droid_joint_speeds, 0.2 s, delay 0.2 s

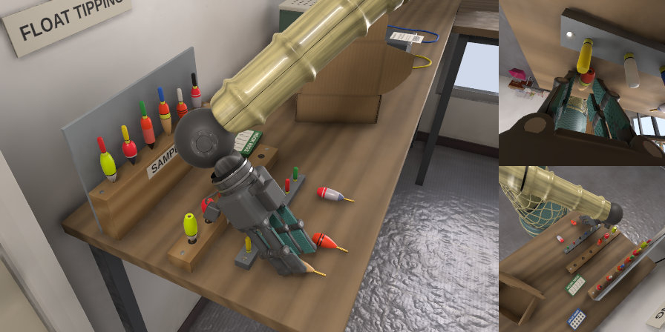R joints 120 18 39 87 -24 -84 40, 697 -80 831, -61 6 -79, -11 -99 1, 32. Torso joints 488. Camera 603 321 1333, 29 -73 -62, -94 -35 -3

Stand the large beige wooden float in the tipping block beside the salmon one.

[0.00, 0.00, 0.00, 0.00, 0.00, 0.00, 0.00, 0.85, 0.000]
